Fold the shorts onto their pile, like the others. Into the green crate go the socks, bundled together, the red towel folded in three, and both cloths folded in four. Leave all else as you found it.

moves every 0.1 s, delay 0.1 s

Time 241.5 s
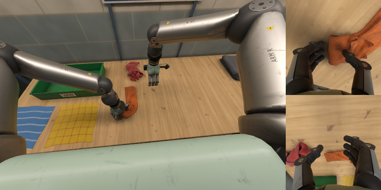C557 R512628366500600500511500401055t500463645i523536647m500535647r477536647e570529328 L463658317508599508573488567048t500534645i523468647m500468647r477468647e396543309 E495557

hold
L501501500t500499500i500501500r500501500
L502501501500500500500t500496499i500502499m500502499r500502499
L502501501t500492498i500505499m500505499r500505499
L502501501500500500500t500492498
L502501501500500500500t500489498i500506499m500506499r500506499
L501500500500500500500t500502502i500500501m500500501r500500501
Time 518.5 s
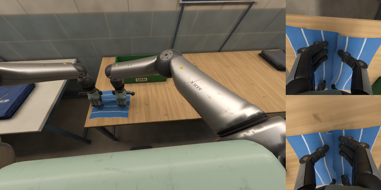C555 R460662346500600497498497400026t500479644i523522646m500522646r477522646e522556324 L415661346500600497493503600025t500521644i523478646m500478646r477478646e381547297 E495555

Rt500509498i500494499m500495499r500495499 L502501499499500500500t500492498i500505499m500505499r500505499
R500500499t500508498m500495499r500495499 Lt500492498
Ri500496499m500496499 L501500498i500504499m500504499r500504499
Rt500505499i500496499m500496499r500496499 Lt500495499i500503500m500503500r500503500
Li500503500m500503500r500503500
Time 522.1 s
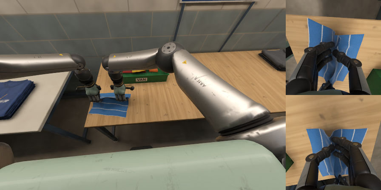C555 R460650348500600492498492400000t500495642i523505645m500511646r477505644e522550324 L416650347501600493493507600001t500507642i523493645m500488646r477492645e382541297 E495555

R502479508501499500500t500505498i500499500 L501479506e505486502
R502479508502498500500 L501479506501500501500t500494498e504487501
R503480508502497500500 L502479507502500501500
R503480510502497500500 L502480507503499500500
R502481510503497500500m500492498 L502481508503499500500i500501500m500507498r500502499
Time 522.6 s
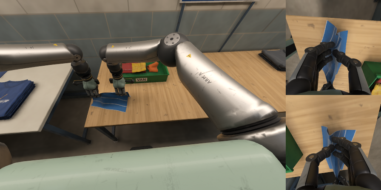C555 R460639354500600495502495400000t500495643i523505645m500512647r477505644e522543323 L416639351500600495493505600000t500506643i523494645m500488646r477493645e383535297 E495555

R501481511503497500500 L501481509
R502481511502496500500r500499500e496488496 L501481510502500500500t500494497
R502483511502497500500t500506498i500499500e494488495 L502483509503499500500
R502487508502498500500e494493496 L501487507
R501492504m500492497 L501492504501500501500
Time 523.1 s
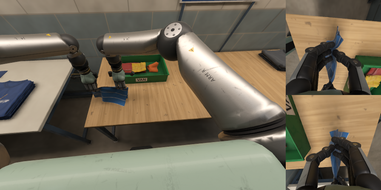C555 R460630360500600499507499400000t500495643i523504645m500511648r477504644e521536322 L416630357501600500491500600000t500506643i523495645m500488647r477494645e383531296 E495555

R501496501501499501500r500499500 L501496501
Rt500506497i500499500m500491497
R502499499500500500500
Rr500499500
hold
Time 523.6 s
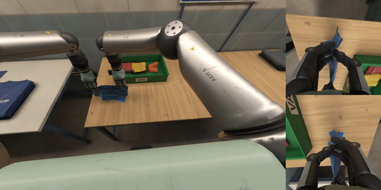C555 R460628361500600500509500400000t500496643i523503645m500512648r477503644e521535322 L416628357500600500492500600000t500506643i523495645m500488647r477494645e384530296 E495555

hold
hold
hold
R502500498m500490496
hold
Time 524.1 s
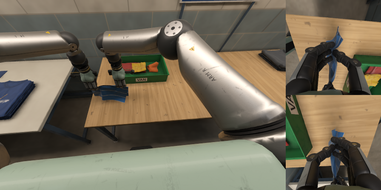C555 R460628361500600500508500400000t500496643i523503645m500512648r477503644e521535322 L416628357500600500492500600000t500506643i523495645m500488647r477494645e384530296 E495555

hold
hold
hold
hold
hold
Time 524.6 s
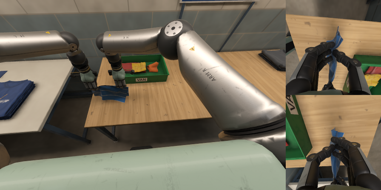C555 R461629361500600500508500400000t500496643i523503645m500511648r477503644e521535322 L416628357500600500492500600000t500506643i523495645m500488647r477494645e384530296 E495555

hold
hold
hold
hold
R502497501501500500500 L501497502501500500500
R501494504502500500500 L501494505502500500500
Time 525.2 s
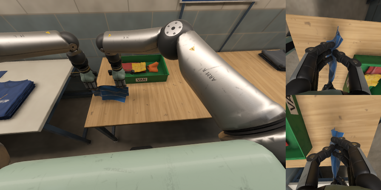C555 R461629361500600500508500400000t500496643i523503645m500511648r477503644e521535322 L416628357500600500492500600000t500506643i523495645m500488647r477494645e384530296 E495555

R501490507503500501500 L501490507504500500500
R501487507505500501500 L500487507505500500500
R501484505507500500500 L500484505506500501500
R501484501507500500500 L501483502507500501500
R503488496509500501500 L502487495509500501500
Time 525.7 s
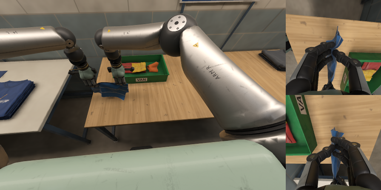C555 R460623365500600507509507401000t500496643i523503645m500511648r477503644e522531321 L416623361499600507492493599000t500506643i523495645m500488647r477494645e383528294 E495555

R503495490510500501500 L502494490511500501500
R503502486509500501500 L503502486509500500500
R502507484506500501500 L502507485506500500500
R502510485504500500500 L502509485504500500500
R502510485504500500500 L502509485504500500500e492503491
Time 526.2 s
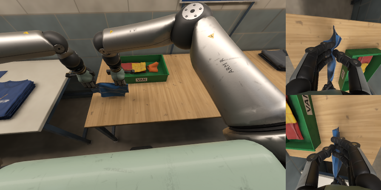C555 R461622361498597523508523403000t500497643i523503645m500511648r477503644e529527323 L416622357498597523492477597000t500506643i523495645m500488647r477494645e374529286 E495555

R503508483504500500500 L503508483504500500500
R503505482503500500500 L503505482504500501500
R503504482503500501500i500499500 L503504482503500501500
R503505483503500501500 L502504482503500500500
R503504483503500500500 L502504483503500500500
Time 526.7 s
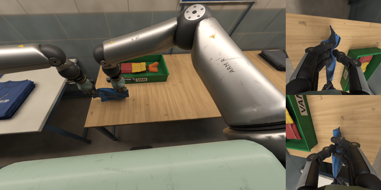C555 R462626352497596529508529405000t500497642i523503645m500511648r477503644e531528324 L417626349497595530492470595000t500506643i523495645m500488647r477494645e369531280 E495555

R502503483503500500500 L502503483503500500500
R501501486503500500500 L502501486
R502501491 L502500491501500500500
R502500496
hold
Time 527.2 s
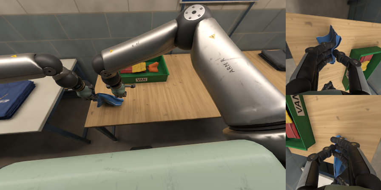C555 R462628345497594534508534406000t500498642i523502645m500510647r477503644e530528324 L418628342497594534492466594000t500506643i523495645m500488647r477494645e366533275 E495555

hold
hold
Rt500499501i500503501m500495498r500502501
Rt500497502i500504502m500496499r500503502
Rt500497501i500503501
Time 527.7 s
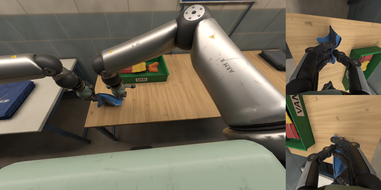C555 R462628345497594534508534406000t500497642i523502645m500510647r477503645e530528324 L418628341497594534492466594000t500506643i523495645m500488647r477494645e366533275 E495555

R501499499
hold
hold
Rt500501500
hold
